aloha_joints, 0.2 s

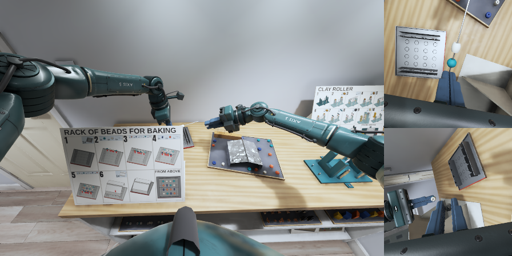R joints 69 44 -81 80 -51 39 16, 582 -97 184, 28 83 -49, 0 -51 -86, 13. L joints 103 13 -126 62 -51 60 -51, 585 72 168, 2 -22 -98, -100 -8 -1, 0. Torso joints 488. Base. Camera 114 -4 574, 76 -3 -65, -4 -100 0
[1.806, 0.224, -2.208, 1.086, -0.888, 1.041, -0.885, 0.00, 1.212, 0.761, -1.420, 1.397, -0.884, 0.684, 0.279, 0.12, 0.488, 0.000, 0.000, 0.000]

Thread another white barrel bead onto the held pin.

[1.806, 0.224, -2.208, 1.086, -0.888, 1.041, -0.885, 0.00, 1.159, 0.773, -1.358, 1.424, -0.798, 0.631, 0.309, 0.09, 0.488, 0.000, 0.000, 0.000]
